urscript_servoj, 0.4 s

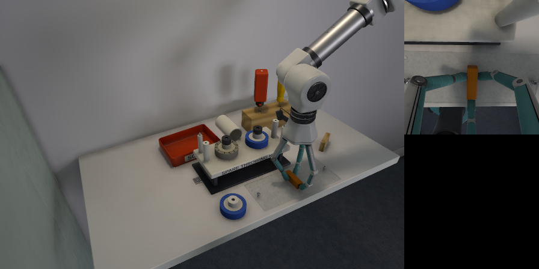R joints 5 101 -44 125 -106 54 20, 235 -407 20, -3 -2 -100, -96 -28 3, 32, tips 0 -14 200, 13 9 201, -34 19 200. Torso joints 439. Base. Camera 260 207 586, 31 -75 -58, -94 -35 -4
servoj([0.0844, 1.7567, -0.7701, 2.1866, -1.8506, 0.9409, 0.3529])
rq_move(208)
set_thumb([0.000, -0.014, 0.200])
set_index([0.013, 0.009, 0.201])
set_middle([-0.034, 0.019, 0.200])
set_torso([0.439])
set_base([0.000, 0.000, 0.0000])

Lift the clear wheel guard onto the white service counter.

rq_move(169)
set_thumb([0.000, -0.027, 0.203])
set_index([0.025, 0.016, 0.204])
set_middle([-0.046, 0.026, 0.201])
